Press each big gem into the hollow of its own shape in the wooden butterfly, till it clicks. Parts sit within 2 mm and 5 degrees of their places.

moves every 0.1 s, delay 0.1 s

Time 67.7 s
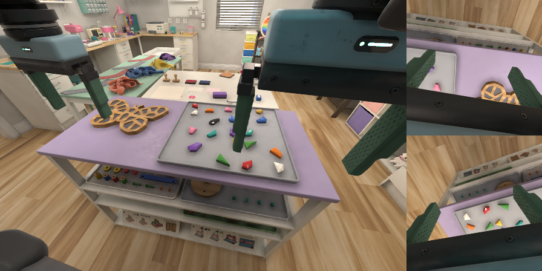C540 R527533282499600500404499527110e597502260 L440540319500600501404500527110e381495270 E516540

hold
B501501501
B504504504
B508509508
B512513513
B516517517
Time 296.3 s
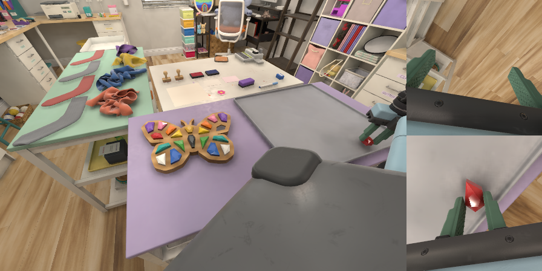C546 R649598342501600500590500456028e641527267 L394537224500600501427500432110e405492148 E457546

R483479502500490500500
R471485505500482500500
R460492506500476500500e500499506
R451497507500471501500e500503510
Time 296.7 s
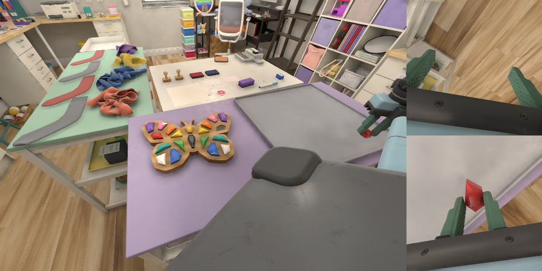C546 R639590344501600500597499474028e640523267 L394537224500600501427500432110e405493148 E457546

R447500508500468501500e499502516
R445500508500467500500e499504519
R445500508500467500500e498505524
R445500509500467500500e496505529
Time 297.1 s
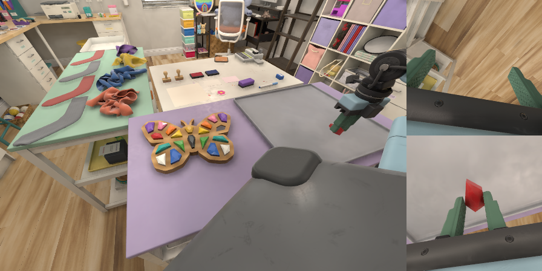C546 R616590347501600500597499523028e640525273 L394538224499600501427500432110e405493148 E457546

R445500509500468500500e495506531
R445500508500468500500e493508534
R446499508500468500500e490509537
R446499508500467501500e487510539
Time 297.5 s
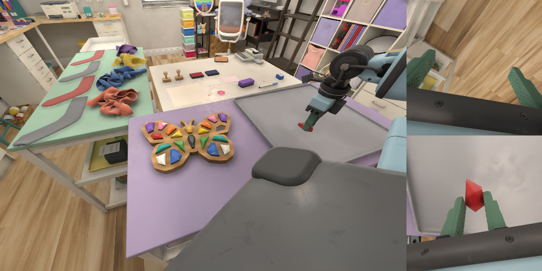C546 R592591351501600500575499566028e638527287 L394538224499600501427500432110e405493148 E457546

R445500508500467501500e483513542
R445500509500468500500
R446500509500468500500
R446500508500467500500
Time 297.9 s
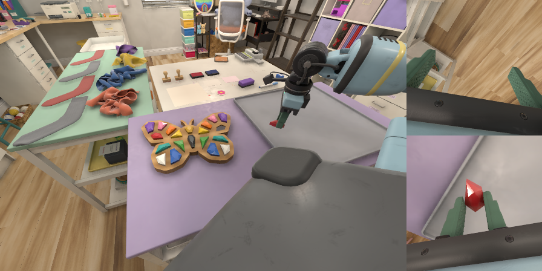C546 R567590354500600500533500594028e630532305 L394537224500600501427500432110e405493148 E457546

R446500508501467500500
R445499509501468500500
R445500509500468500500
R447502508500469500500
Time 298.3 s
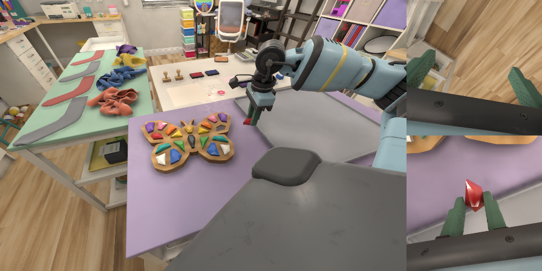C546 R543590358501600500484500599028e615540324 L394537224499600501427500432110e405492148 E457546

R451505507500471501500e459513527
R458508507500475501500
R471509505501483500500
R483510502501490500500
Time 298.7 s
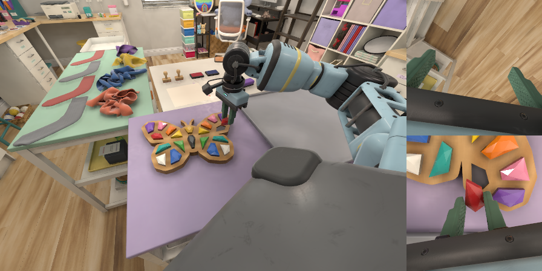C546 R523594361500600500446501584028e597547337 L394538224499600501427500432110e405493148 E457546

R493508501
R498506500500499500500
R500503500
hold
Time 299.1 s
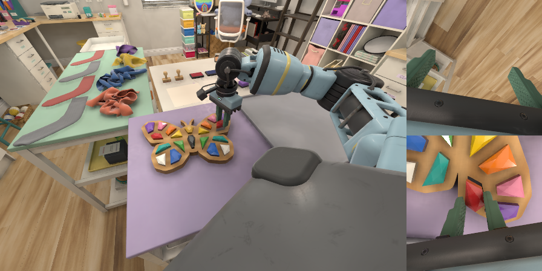C546 R520597361501600500441500581028e593549338 L394538224500600501427500432110e405493148 E457546

hold
R501505501498500502500
R501509501497500503500
R501509500
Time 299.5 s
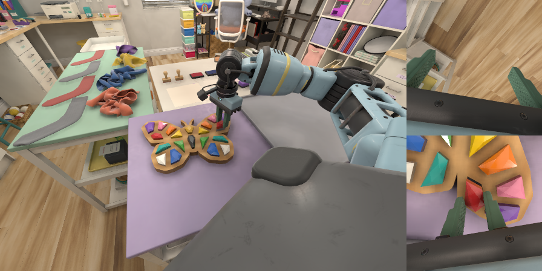C546 R520598362499600499441501581028e594549338 L394538224500600501427500432110e405493148 E457546

R501507499499500501500
R501505500
R502503502
R501502503
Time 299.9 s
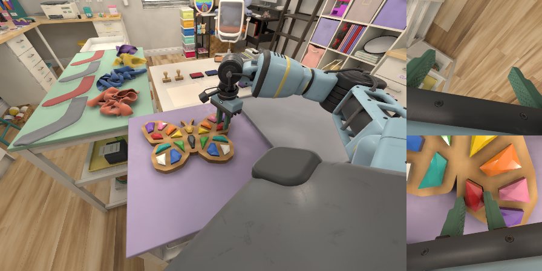C546 R520601362497600497441501580028e595550338 L394538224500600501427500432110e405493148 E457546

R499502503
R498502501
R497503499
R499503498
